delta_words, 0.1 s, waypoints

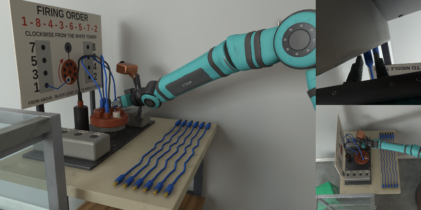R -176 245 1104, -73 29 62, -65 0 -76, 25. Camera 1142, 0 22 97, 100 0 0

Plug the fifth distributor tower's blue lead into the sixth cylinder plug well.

R right 0 tipaway 1 tipleft 1 close 3
